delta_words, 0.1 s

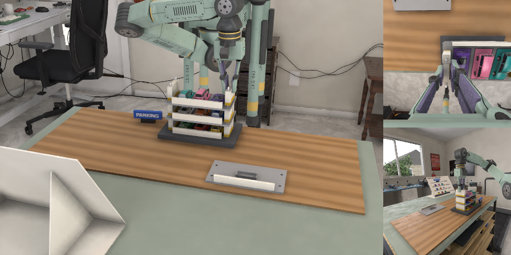R 114 462 1207, 4 100 0, -96 4 28, 13. Base. Camera 646, 0 45 90, 100 1 0

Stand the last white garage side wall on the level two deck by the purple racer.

R down 4 close 5 B500500500
